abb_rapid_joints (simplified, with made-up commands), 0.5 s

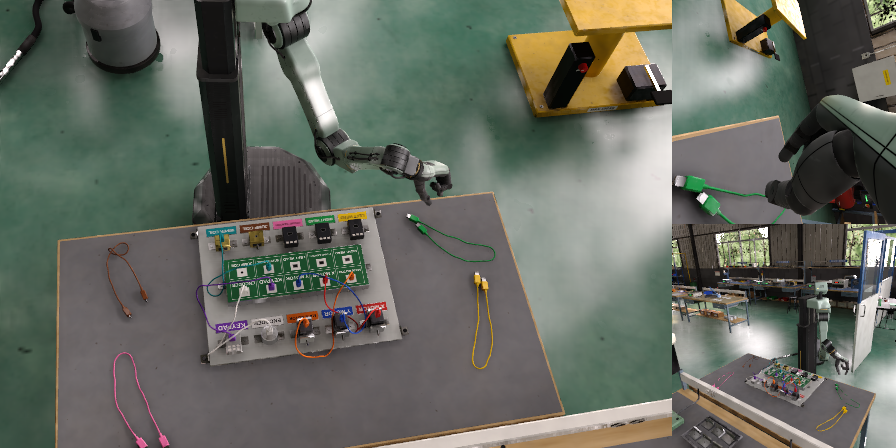R joints 54 35 105 41 -108 -79, 538 -406 939, 31 -36 -88, 77 64 0, 16, tips 20 32 149, 20 81 150, 8 52 89, -14 48 79. Torso joints 514. Base. Camera 49 -1500 2754, 9 48 -87, 100 -4 8
MoveAbsJ [53.7,34.7,104.8,41.2,-108.2,-78.9], v10, fine, tool0;
g_MoveTo 15.8;
Set_thumb [19.5,31.7,148.8];
Set_index [20.2,80.8,150.2];
Set_middle [8.2,52.4,89.5];
Set_ring [-13.6,48.1,79.3];
Set_torso [514.0];
Set_base [0.0,0.0,0.0];

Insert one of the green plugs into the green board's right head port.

MoveAbsJ [57.0,37.3,87.5,40.9,-105.3,-85.6], v200, fine, tool0;
g_MoveTo 15.9;
Set_thumb [19.6,31.8,148.8];
Set_index [19.6,81.2,150.2];
Set_middle [8.2,52.4,89.6];
Set_ring [-13.7,48.1,79.4];
